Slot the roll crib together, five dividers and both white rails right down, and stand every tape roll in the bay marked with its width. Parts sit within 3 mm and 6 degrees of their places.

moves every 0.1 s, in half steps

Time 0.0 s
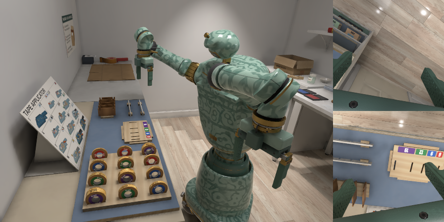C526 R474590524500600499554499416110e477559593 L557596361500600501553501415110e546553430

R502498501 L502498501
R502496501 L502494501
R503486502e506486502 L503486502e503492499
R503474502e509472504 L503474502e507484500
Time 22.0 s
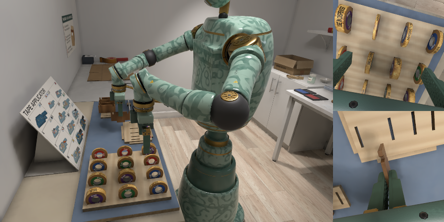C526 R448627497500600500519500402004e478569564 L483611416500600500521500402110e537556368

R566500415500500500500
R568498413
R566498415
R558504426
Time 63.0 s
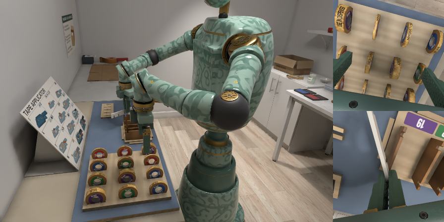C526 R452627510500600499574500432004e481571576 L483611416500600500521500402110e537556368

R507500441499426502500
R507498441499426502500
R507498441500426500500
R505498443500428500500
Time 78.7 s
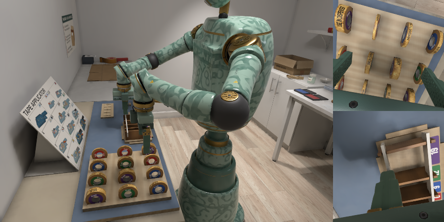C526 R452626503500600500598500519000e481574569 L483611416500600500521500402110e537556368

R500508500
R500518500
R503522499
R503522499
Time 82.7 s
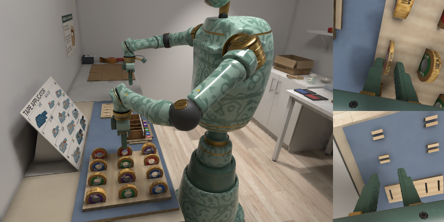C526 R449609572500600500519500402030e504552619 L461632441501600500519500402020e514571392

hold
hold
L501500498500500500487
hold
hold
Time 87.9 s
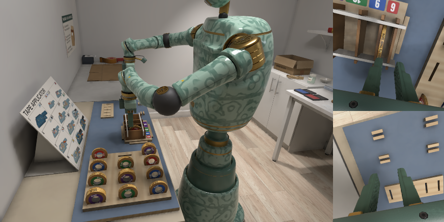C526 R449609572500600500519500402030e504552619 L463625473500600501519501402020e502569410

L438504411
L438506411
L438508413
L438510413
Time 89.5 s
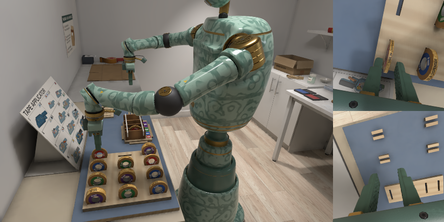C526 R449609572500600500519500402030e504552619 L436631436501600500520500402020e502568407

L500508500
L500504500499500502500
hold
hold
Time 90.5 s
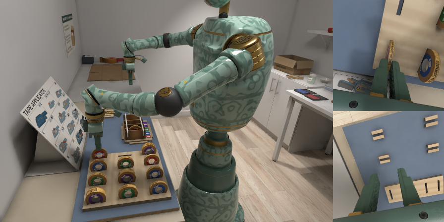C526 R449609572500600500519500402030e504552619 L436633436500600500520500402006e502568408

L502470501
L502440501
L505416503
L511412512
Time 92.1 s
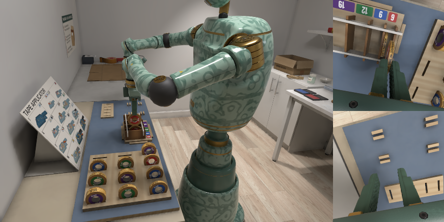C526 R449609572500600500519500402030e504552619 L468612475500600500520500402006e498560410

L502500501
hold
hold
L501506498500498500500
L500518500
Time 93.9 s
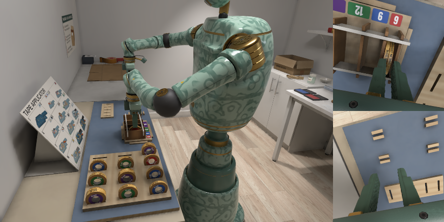C526 R449609572500600500519500402030e504552619 L468628476500600499521499402015e502571412

hold
L500500500
L503492492500500500511
L512478476
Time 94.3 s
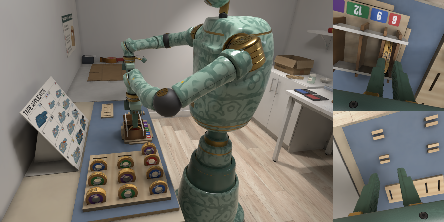C526 R449609572500600500519500402030e504552619 L468627475500600499521499402020e502571412

L523476453
L534490423
L542500405
L545504400e564502411
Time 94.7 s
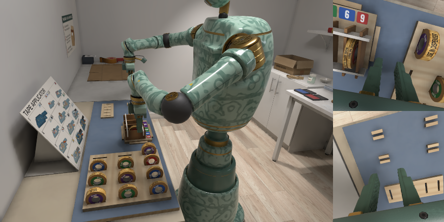C526 R449609572500600500519500402030e504552619 L475625459500600499521500402020e508568397

L547506401501500498500
L546510403
L543512403500502500500
L542514408
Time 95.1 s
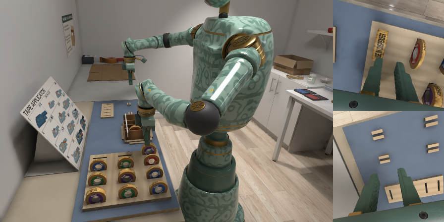C526 R449609572500600500519500402030e504552619 L485627438500600500520500402020e524567380

L536512420500500500500
L524508444
L514504469
R500500500
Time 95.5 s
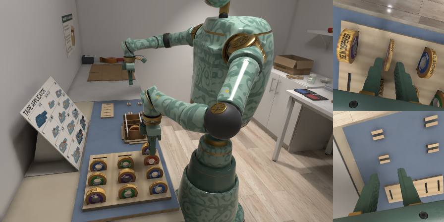C526 R450609572500600500519500402030e504552619 L489629428500600501520501402020e535565372

hold
L500500500
hold
hold
L500508500
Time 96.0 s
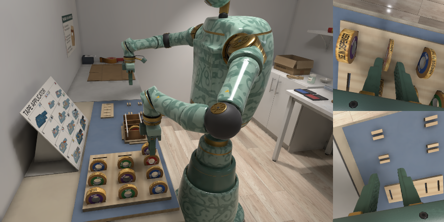C526 R449609572500600500519500402030e504552619 L489629427500600500520500402020e536565372

L500516500
L500516500501502498500
L500512500
hold
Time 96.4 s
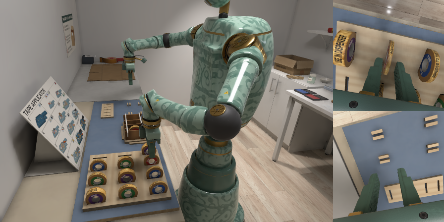C526 R449609572500600500519500402030e504552619 L489632427501600501519501402020e536566372

hold
hold
L502500501499500502486
hold
hold
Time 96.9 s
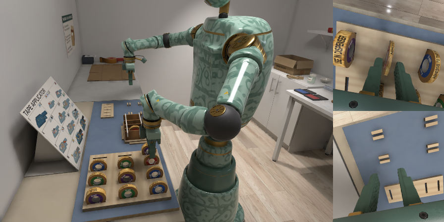C526 R449609572500600500519500402030e504552619 L489632427500600500519500402020e536566372

L500498500
hold
hold
hold
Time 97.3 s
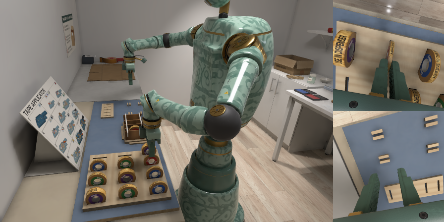C526 R449609572500600500519500402030e504552619 L489632427500600500519500402005e536566372

hold
L500470500
L500440500
L498418506
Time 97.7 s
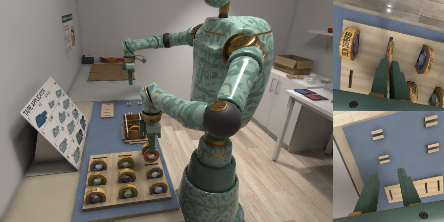C526 R449609572500600500519500402030e504552619 L489626427500600500519500402005e535563371

L494412515
L480430547
L466458577
L457482597
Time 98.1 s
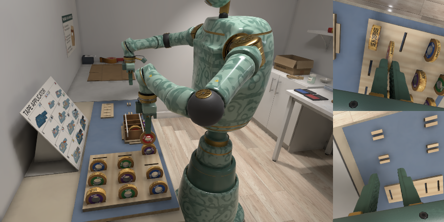C526 R450609572500600500519500402030e504552619 L484612439500600500519500402005e524558375

L454494602501498498500
L455498603e420514583
L455498603e430514587
L455500600501500503500e438508589
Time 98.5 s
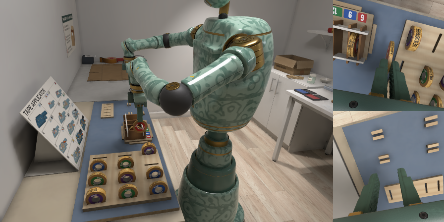C526 R450609572500600500519500402030e504552619 L475611458502600500520500402005e507560393

L458500592e450502587
L469504569
L482506544
L492506519
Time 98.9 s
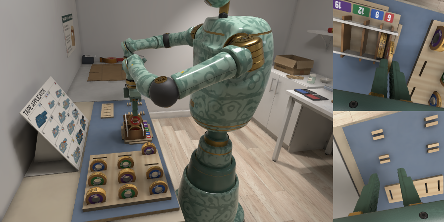C526 R449609572500600500519500402030e504552619 L469612474501600500520500402005e499560407

hold
hold
hold
hold
L502510501
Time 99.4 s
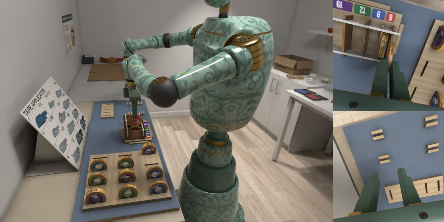C526 R449609572500600500519500402030e504552619 L468612474500600500520500402005e499561408

L502518504
L502518504
L501514506
L501512503
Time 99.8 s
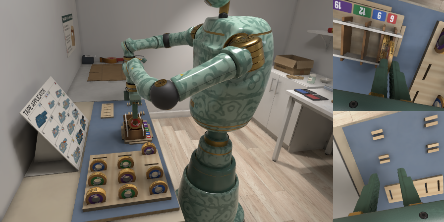C526 R449609572500600500519500402030e504552619 L468616475501600500520500402005e499563409

L500514500
L501526498
L503538499
L500542500
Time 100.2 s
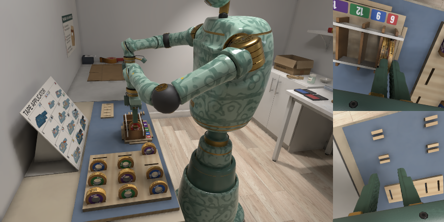C526 R449609572500600500519500402030e504552619 L469623475501600500520500402005e501566410

L500538500
L500526500
L503516499
L501506498
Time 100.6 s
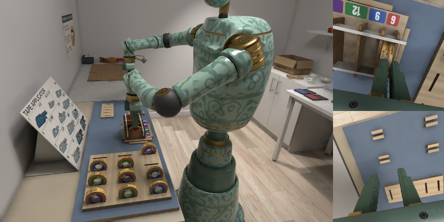C526 R449609572500600500519500402030e504552619 L468628475500600500520500402005e502570411

hold
hold
L500500500500500500510
L500500500500500500505
hold
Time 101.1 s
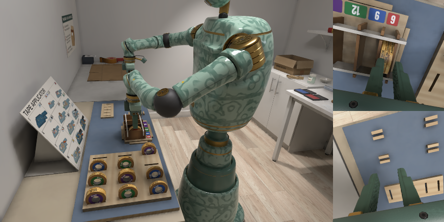C526 R449609572500600500519500402030e504552619 L468628475500600500520500402015e502570411

L502498501
hold
hold
hold
hold
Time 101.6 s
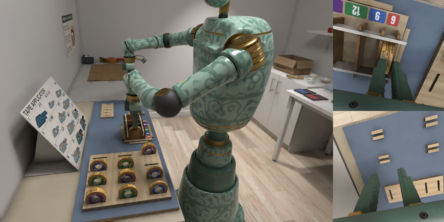C526 R449609572500600500519500402030e504552619 L468628475500600500520500402010e502570411

L499496497500500500513
L494484484e501498491
L484474467
L472482439
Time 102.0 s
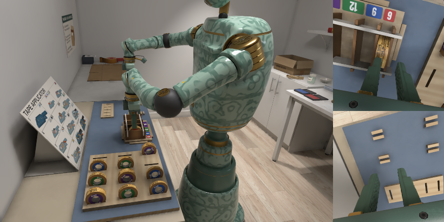C526 R449609572500600500519500402030e504552619 L467626473500600500520500402023e502569408

L460494417
L456502406
L454502405
L455502403
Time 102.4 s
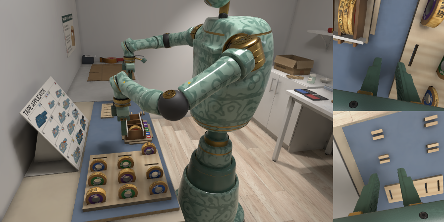C526 R449609572500600500519500402030e504552619 L457625453501600501520500402023e506567399

L455502403
L454506405
L455508408
L456512409
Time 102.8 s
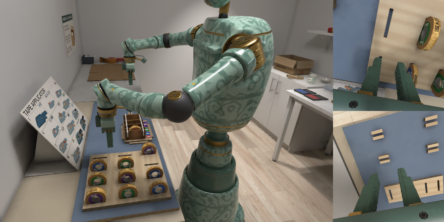C526 R449609572500600500519500402030e504552619 L447627433501600501520501402023e509566395

L460512414499502502500
L470510435
L481504457
L491500482
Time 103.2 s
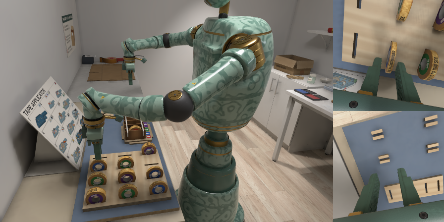C526 R449609572500600500519500402030e504552619 L440629418501600501519501402023e508566395

hold
hold
hold
hold
L500510500
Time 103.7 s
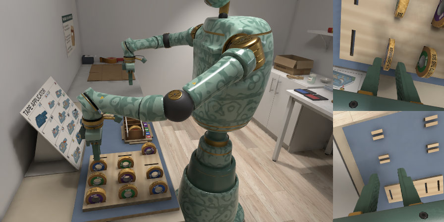C526 R449609572500600500519500402030e504552619 L440629418500600500519500402023e508566395

L501518498
L503518499
L502512501500498500500
hold
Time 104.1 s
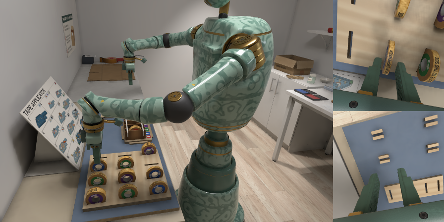C526 R449609572500600500519500402030e504552619 L440632418500600500520500402023e508567396

hold
L500500500500500500484
hold
hold
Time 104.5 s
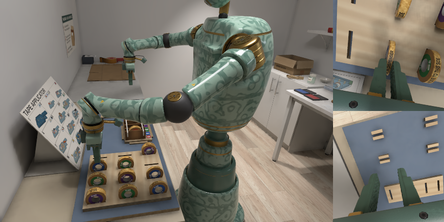C526 R449609572500600500519500402030e504552619 L440633418500600500520500402008e508567396

hold
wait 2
L502472501
L502444501
L502422504
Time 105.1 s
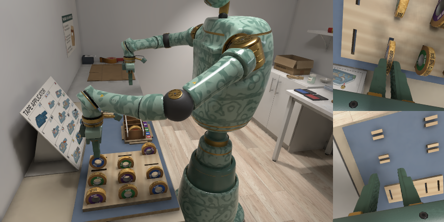C526 R449609572500600500519500402030e504552619 L440627418500600500520500402009e508565394

L505416511
L514428536
L524450563
L533474586
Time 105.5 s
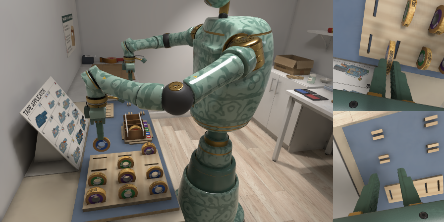C526 R449609572500600500519500402030e504552619 L444612427500600500520500402008e507559392

L536490596
L536500598
L538500599
L538500599
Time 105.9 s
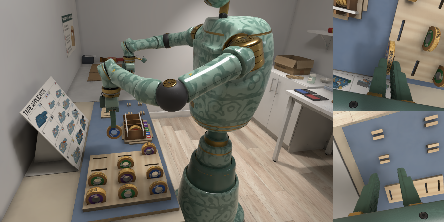C526 R449609572500600500519500402030e504552619 L452611448500600500520500402008e504558396

L538500599
L538500599e477506547
L538500599e476508552
L538500597e476504556
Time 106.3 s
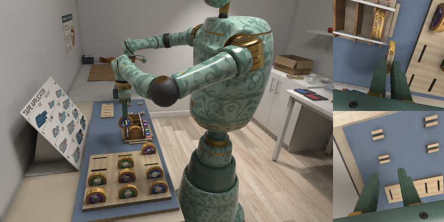C526 R449609572500600500519500402030e504552619 L460612469500600500520500402008e499559406

L535500593e477500557
L532504580e482502553
L524510563e489508544
L514518536
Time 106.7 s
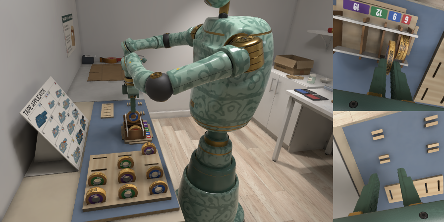C526 R449609572500600500519500402030e504552619 L466613485500600500520500402008e495560418

L505522513
L502516501
hold
hold
hold
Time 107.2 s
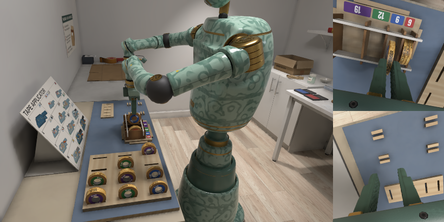C526 R449609572500600500519500402030e504552619 L466616486501600500520500402008e496562419

L500506500
L500516500502498501500
L500522500
L501526498
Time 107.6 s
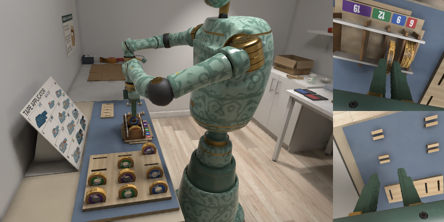C526 R449609572500600500519500402030e504552619 L466619486500600501521501402008e496564419

L502538501
L501550503
L501540503
L501524503
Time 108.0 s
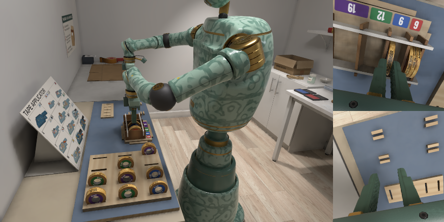C526 R449609572500600500519500402030e504552619 L466628486500600501521501402008e498569421

L502510501
L502504501
hold
hold
L500500500500502500504
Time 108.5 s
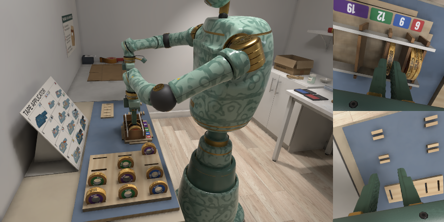C526 R449609572500600500519500402030e504552619 L466629486500600501521501402008e499570421

hold
L501500498500500500500
hold
L503488495500500500510
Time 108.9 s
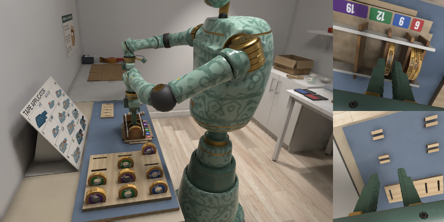C526 R449609572500600500519500402030e504552619 L466629486500600501520501402013e499570421

L506470487
L513468463
L525484429e522496430
L532496408e536504413
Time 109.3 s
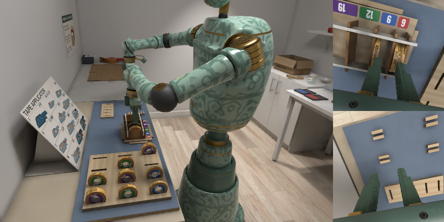C526 R449609572500600500519500402030e504552619 L469625478500600501520501402023e500568412

L536502403e544502411
L538502402e550498413
L537502404
L536502403
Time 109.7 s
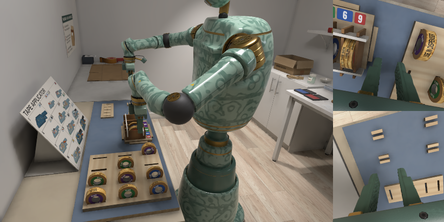C526 R449609572500600500519500402030e504552619 L476625457500600501520501402023e511568393

L534502402
L534502402
L536504403
L536504403
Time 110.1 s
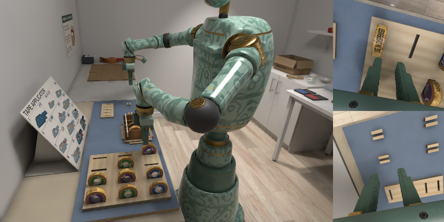C526 R449609572500600500519500402030e504552619 L483625437500600501520501402023e526565377

L536508403
L535512407
L533512411498500499500
L528510425
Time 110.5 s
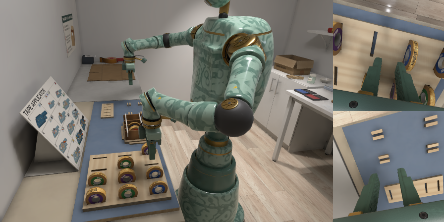C526 R450609572500600500519500402030e504552619 L490628416500600501520501402023e542560367

L519508448
L511504471
L504500488
L501500498
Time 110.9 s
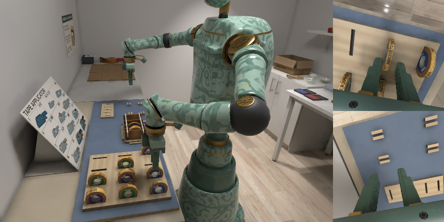C526 R450609572500600500519500402030e504552619 L493629409500600500520500402023e548557364

hold
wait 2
L500508500
L500516500
L502516501500502500500
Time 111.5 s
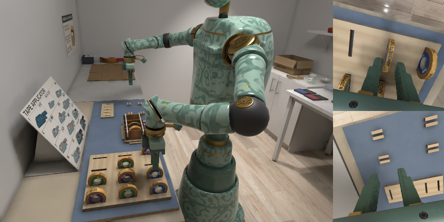C526 R449609572500600500519500402030e504552619 L493630409500600500520500402023e548558365

L502512501
hold
hold
hold
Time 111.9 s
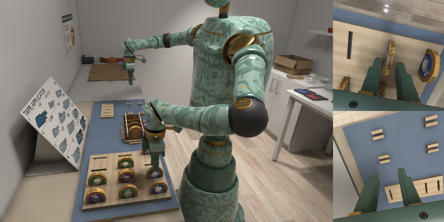C526 R449609572500600500519500402030e504552619 L493632409500600500519500402023e547559365

L500500500500500500485
hold
hold
hold
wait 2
